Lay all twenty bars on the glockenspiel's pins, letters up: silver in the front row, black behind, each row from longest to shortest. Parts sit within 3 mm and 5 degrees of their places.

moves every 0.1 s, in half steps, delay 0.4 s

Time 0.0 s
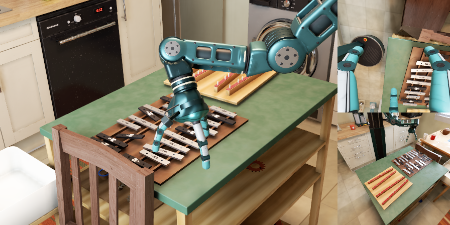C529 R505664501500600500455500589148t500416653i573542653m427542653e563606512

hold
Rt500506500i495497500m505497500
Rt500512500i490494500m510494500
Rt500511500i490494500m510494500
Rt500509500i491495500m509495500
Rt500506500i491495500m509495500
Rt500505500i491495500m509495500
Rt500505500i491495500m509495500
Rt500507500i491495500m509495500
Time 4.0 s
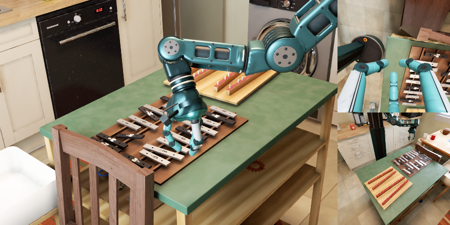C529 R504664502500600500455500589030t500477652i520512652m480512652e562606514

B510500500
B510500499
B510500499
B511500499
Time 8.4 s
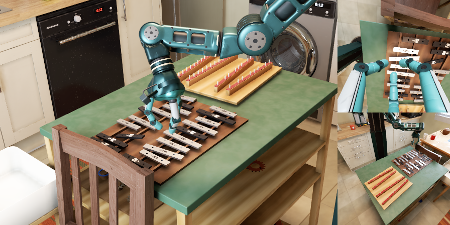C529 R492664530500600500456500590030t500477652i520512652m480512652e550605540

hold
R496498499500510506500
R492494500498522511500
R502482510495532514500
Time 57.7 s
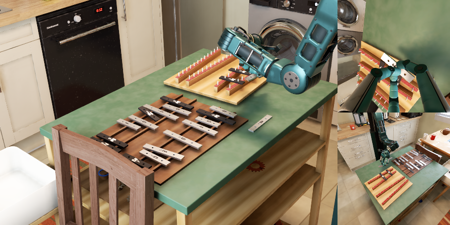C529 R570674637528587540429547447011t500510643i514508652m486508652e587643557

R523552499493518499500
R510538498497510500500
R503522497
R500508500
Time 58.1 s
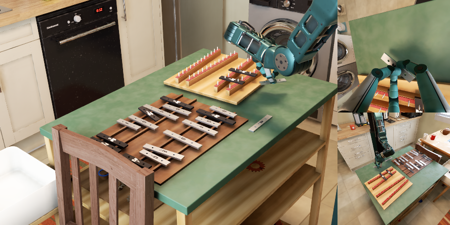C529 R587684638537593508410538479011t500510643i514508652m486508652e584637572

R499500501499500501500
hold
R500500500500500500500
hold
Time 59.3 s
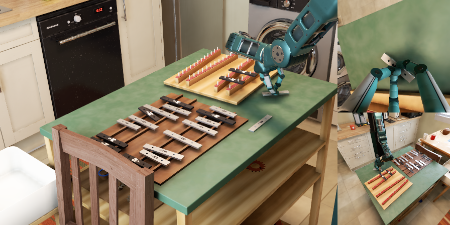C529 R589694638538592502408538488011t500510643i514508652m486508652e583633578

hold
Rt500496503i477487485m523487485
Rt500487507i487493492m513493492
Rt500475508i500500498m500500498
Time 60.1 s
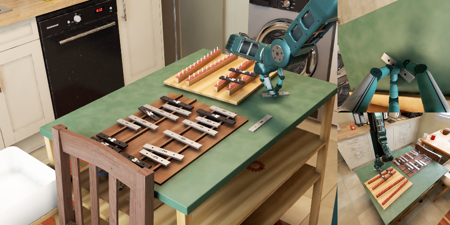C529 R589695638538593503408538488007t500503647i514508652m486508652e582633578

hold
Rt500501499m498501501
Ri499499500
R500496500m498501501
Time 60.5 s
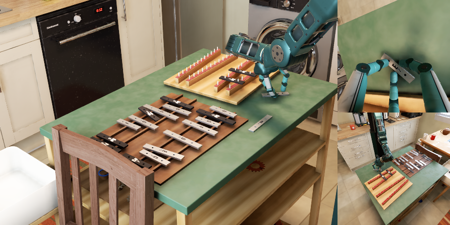C529 R589696638538593503408538487030t500476654i521512652m481511652e582633578

R500488500
R500478500
R500472500m501500500
R501474499
R501486499
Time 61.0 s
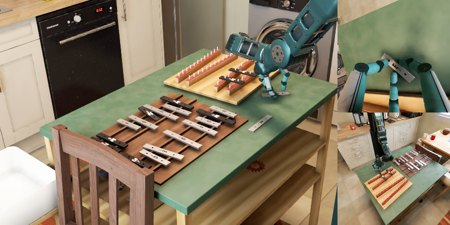C529 R589695638538593503408538488031t500477653i520512652m479512653e582633578

hold
hold
R497484503501498501500t500498500i502501500m499501500
R492466506503492500500t500492500i507504500m494504500
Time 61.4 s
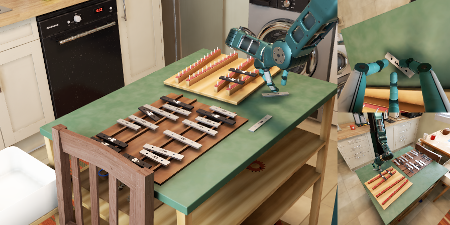C529 R589689638538593503408538487030t500477653i520512652m479512653e583634577

R482450505503484500500t500487500i511507500m489506500
R467438500503476500500t500484500i515508500m485508500
R444440482499466501500t500483500i516509500m484509500
R420452463493458505500t500482500i516510500m483510500
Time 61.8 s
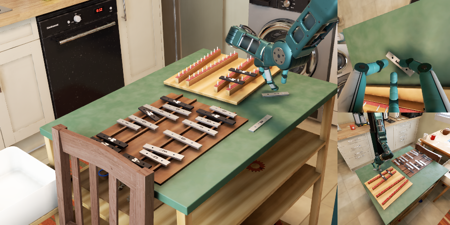C529 R588687638537593504408537487032t500476653i521512652m479512653e583634577

R408470447486454506500t500482500i517510500m483510500
R403488437483452507500t500483500i516509500m484509500
R400498437481452509500
R399502441479452511500
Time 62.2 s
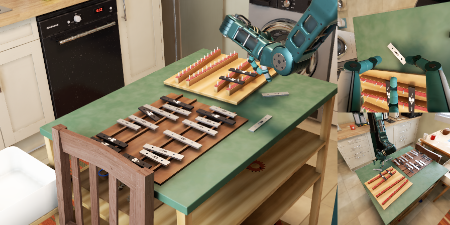C529 R579675637535593512413536468069t500457653i537521652m463521653e582636572

R395500446481450512500
R393500449481450512500
R393500452482450511500
R393500452482450511500
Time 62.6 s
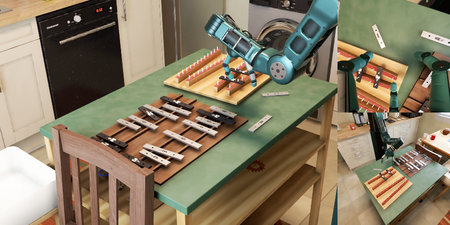C529 R557672623525596510429526435108t500438653i554531653m446531653e578639563

R393500452482450511500
R393500455484450512500
R390500455485450514500
R392500456488452513500
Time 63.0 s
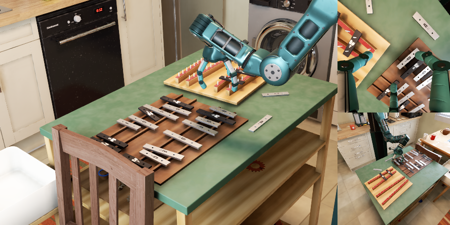C529 R534672612515599505457511410110t500437653i555532653m445532653e572637559

R392502456489454515500
R392506456488456516500
R399514463490462518500
R411522468491466516500
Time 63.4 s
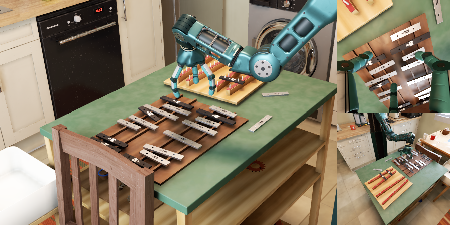C529 R513672603508600498489499401110t500437653i555532653m445532653e563633558

R436536475491474513500
R462548482491482510500
R484548488493490507500
R496536496495496506500
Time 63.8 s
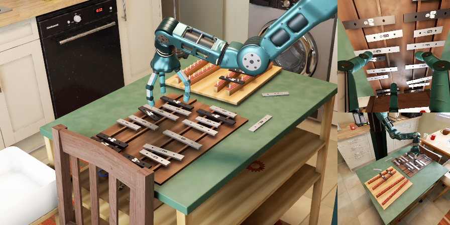C529 R487675592499599490525491404110t500437653i555532653m445532653e554627557

R500520500497498503500
hold
hold
hold
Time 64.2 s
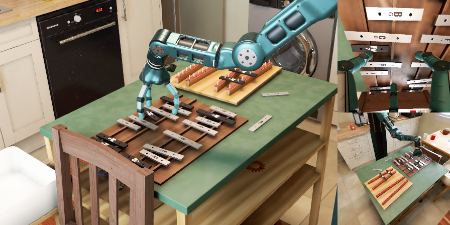C529 R480683588495599484538487408110t500437653i555532653m445532653e551624557

R501508501
R503516503
R501518501
R499514501
R499510501
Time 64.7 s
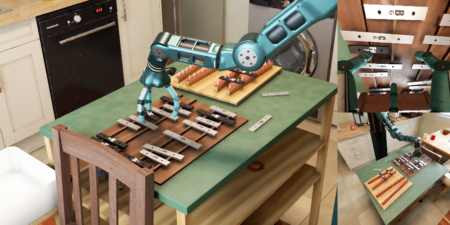C529 R480685588494598483539486409110t500437653i555532653m445532653e551624557

R500510500
R503510494
R501510490
R501508487497500497500t500499500
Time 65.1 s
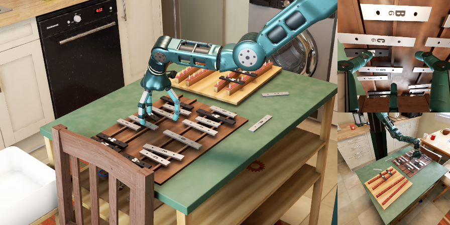C529 R480689588494598483539486409109t500437653i555532653m445532653e551624558

R502508486
R501504490
R503498494t500501500
R503486497
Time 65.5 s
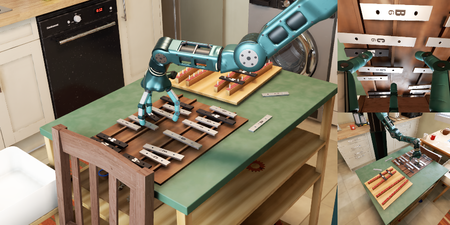C529 R480689588493598484538488408110t500437653i555532653m445532653e552625557

R500476500
R500482500
R500492500
hold
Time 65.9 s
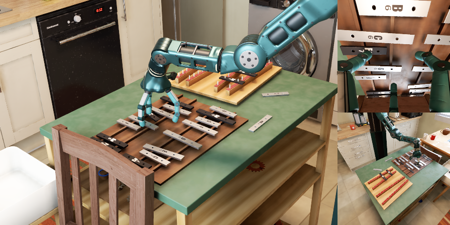C529 R480689586494598483538487409110t500436653i555532653m445532653e552625556

hold
R497492506507498504500t500506500i495497500m504498500
R494486516517496508500t500511500i490494500m508495500
R490488526533490517500t500511500i490494500m509495500
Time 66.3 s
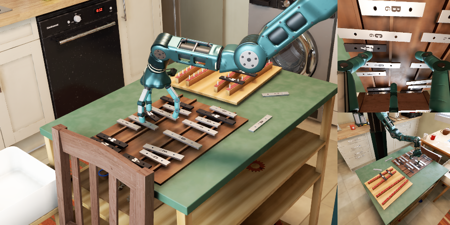C529 R480685586495598483538486409110t500436652i555532653m445532653e552625556

R486494536549486523500t500508500i490494500m509495500
R485502543561484528500t500505500i490494500m510494500
R484504545565482529500t500504500i490494500m510494500
R486506539554484524500t500506500i490494500m510494500
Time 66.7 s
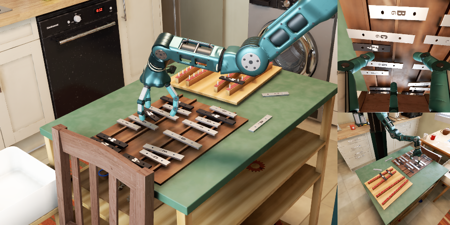C529 R479684589491599491541496409097t500444653i549528653m450529653e553626555

R487508529538488518500t500510500i490494500m511494500
R492514517523492510500t500512500i489494500m511494500
R497518506512496505500t500512500i489494500m511493500
R500512503t500512500i489494500m511493500
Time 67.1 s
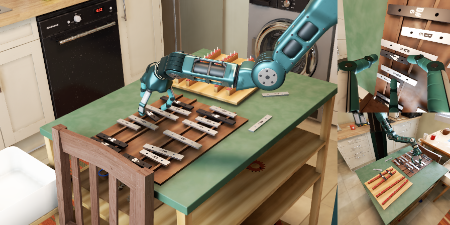C529 R476683598473592527547537420077t500450653i539522653m460523653e563635549

R500504500501500501500t500512500i490494500m511494500
Rt500512500i495497500m506497499
Rt500503500i498499499
Rt500506498i491495496m510494496
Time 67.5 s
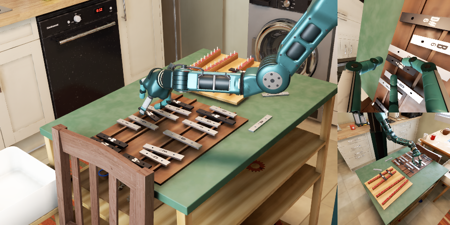C529 R473686602463583542548556433047t500464653i525515653m474515653e566637548

Rt500503500i499499500m502499500
Rt500505498i496498498m504498498
Rt500511496i489494494m510494494
Rt500500501i501501501m498501501
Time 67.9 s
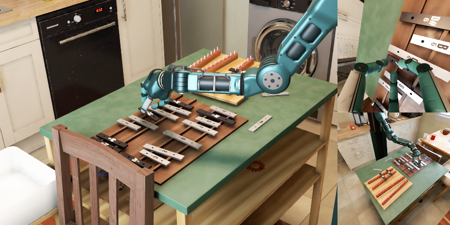C529 R473686602462582542548557433028t500475653i518511652m481511652e566637548

Rt500503500i496498499m504498499
R501500501t500496503i508505504m492504504
R502510504t500498501
R502520504
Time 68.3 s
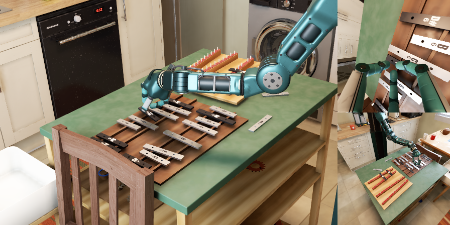C529 R473686602462582542548556433015t500481650i512507650m487507650e566637548

R500522503
R500520500
R500512500
hold
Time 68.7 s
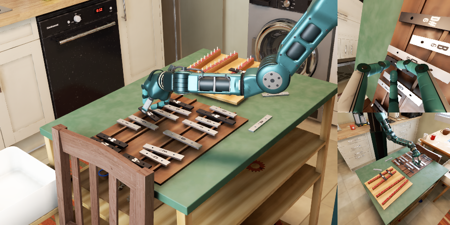C529 R474687603463582543548556433018t500481652i514508651m485508651e566637548

hold
R503506500i503502502
R503508500497502500500
R501508499i504502502
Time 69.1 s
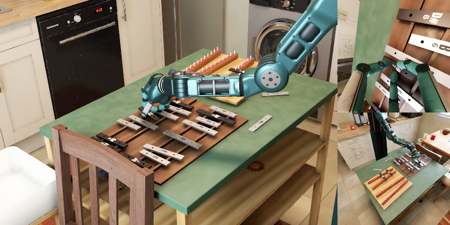C529 R473691603462582543548557433021t500480652i515509651m483510652e565636548

R500508500i505503503
Ri506503503
Ri507504503
Rt500502500i502501502m502499500
Rt500505500i498499501m504498500
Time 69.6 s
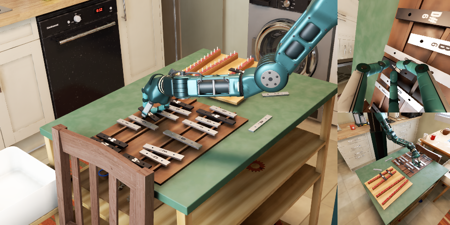C529 R474691603463583542547556432020t500480652i514508651m483510652e564636548

hold
Rt500505500i502501501m499500500
Rt500505500
Rt500505500
Rt500505500
Rt500505500
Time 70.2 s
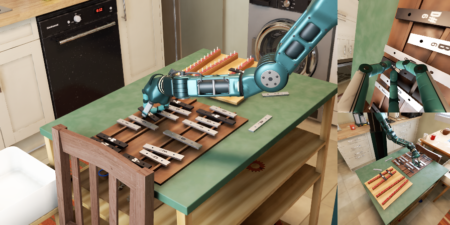C529 R474691603463583542547556432016t500485652i513508652m484509653e564636548

Rt500505500
Rt500500499i501501501m501499500
Rt500504497i495497498m507496497
hold
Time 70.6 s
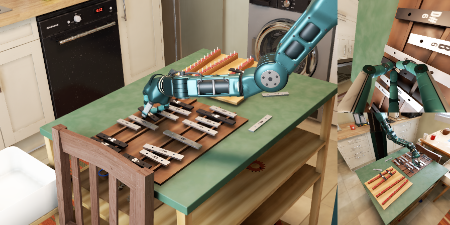C529 R474691603463583542547556432013t500491652i513508651m483510652e564636548

Rm507496497
Rt500502499i494496497m507496497
Rt500502499i493496496m509495496
Rt500503499i491495496m510494496
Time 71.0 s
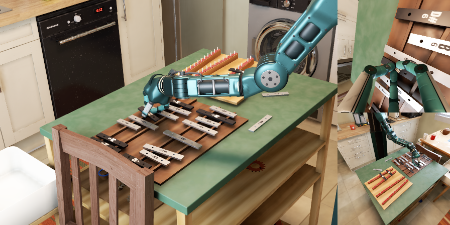C529 R474691603463583542547556432009t500495651i513507651m484509652e564636548

Rt500503499i490494495m511494495
Rt500503498i489494494m512493494
Rt500503498i488493494m513493493
Rt500503498i487493493m514492492
Rt500503498i486492492m515491492
Rt500503498i485491491m516491491
Rt500504498i484491491m517490490
Rt500504498i483490490m518490490
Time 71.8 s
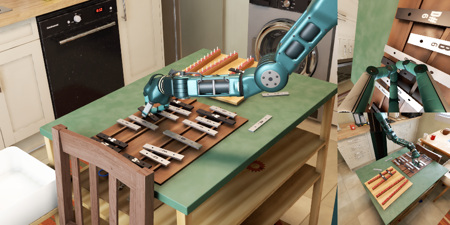C529 R474691603463583542547556432005t500500648i513507651m485509652e564636548

Rt500504498i482490489m519489489
Rt500504497i481489488m520489487
Rt500498501i488493493m513492493
Rt500491505i496498498m505497498
Rt500490506i498499499m503498499
Rt500495503i494496497m507496497
Rt500507496i485491491m516491491
Rt500515490i477487484m524486484
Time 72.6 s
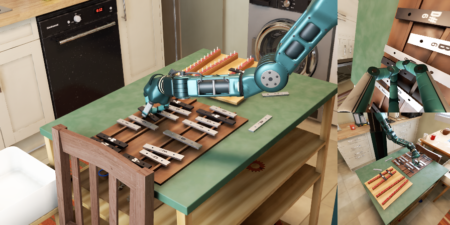C529 R474691603463583542547556432008t500504646i513507651m485509652e564636548

hold
Rt500507495
Rt500501499
Rt500499501
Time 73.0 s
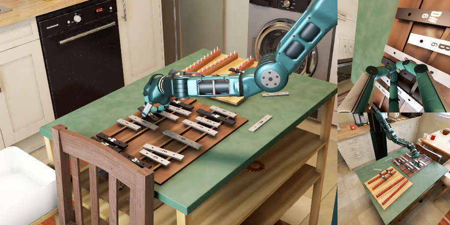C529 R474691603462583542547556432005t500501648i513507651m485509652e564636548

hold
Rt500499501
hold
hold
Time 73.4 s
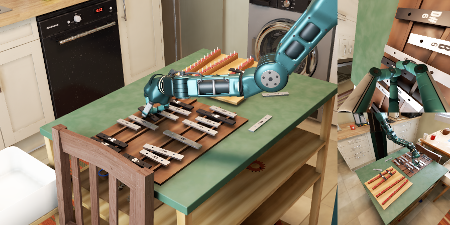C529 R474691603462583542547556432012t500510642i513507651m485509652e564636548

R501488501505498507500
R503468503509496514500
R510444509517494520500
R528430517524492524500
R557432530527486527500
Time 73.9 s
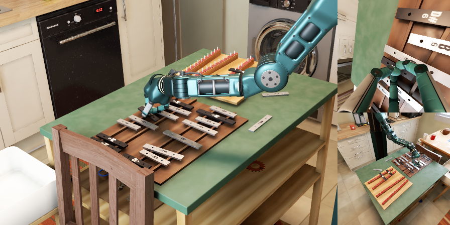C529 R474691603462583542547556432011t500509642i513507651m485509652e564636548

R579440541528482525500
R579462541521482516500
R566478535513482506500
R558486531507482501500
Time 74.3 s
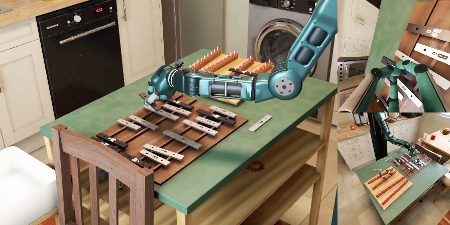C529 R477678606448569550541572444011t500509642i513507651m485509652e574641546

R561496531498482496500
R561498531495484493500
R558496531494486489500
R554498530492490485500
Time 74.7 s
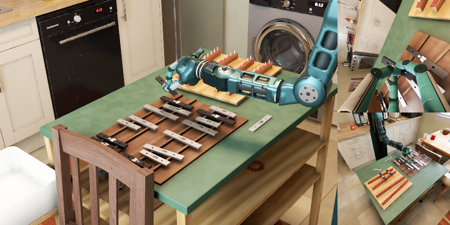C529 R491671614435557551539582458011t500510642i513507651m485509652e592647544

R558504534489492479500t500499500
R576508544484498470500
R593512555481504461500
R598516556478514461500
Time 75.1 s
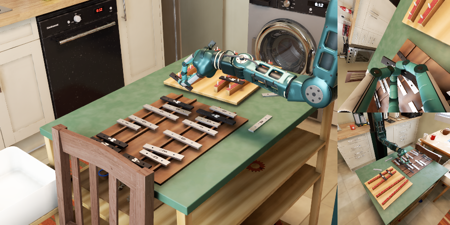C529 R505670621433563540550578461011t500510642i513507651m485509652e599648543

R588518549480520466500
R572516543486520474500
R554516535491518481500
R537520522492512485500
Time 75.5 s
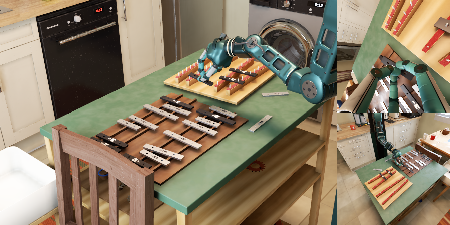C529 R523673630450581531566559453011t500509642i513507651m485509652e599647548

R523520510495508490500
hold
R503504500
hold
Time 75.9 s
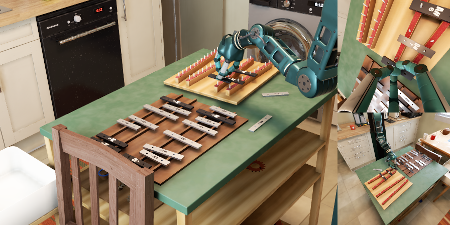C529 R537677638468590528567543439011t500509642i513507651m485509652e597646554

hold
R500502500499498499500
R500506500497496497500
R499508501
R499508501
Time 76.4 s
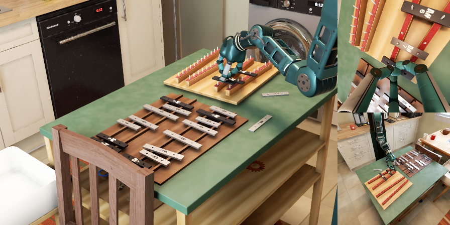C529 R540679640473592527566539436011t500509642i513507651m485509652e597646555

R500510500
R501512499
R501514499
R500514500
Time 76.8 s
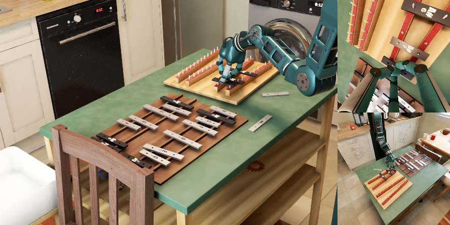C529 R540681640473593526568537437011t500509642i513507651m485509652e597646556

R500510500
hold
hold
R500500500
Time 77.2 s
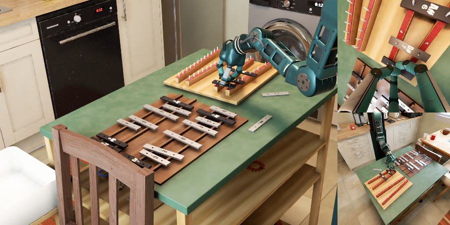C529 R540683640473593526568537437011t500509642i513507651m485509652e597646555

Rt500497503
Rt500493504i484491490m518490489
Rt500480508i497498497m505497496
Rt500471510i506504501m496502500
Ri508505501m495503500
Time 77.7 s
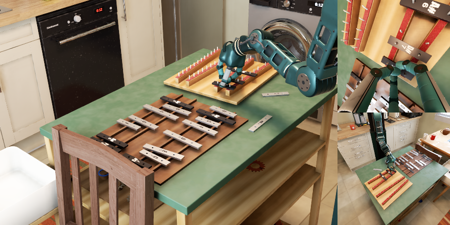C529 R540684640473593526568537437011t500509642i513507651m485509652e597646555

Rt500485503i509505502m494504502
Rt500489502i504503501m496502501
Rt500492500
Rt500495500
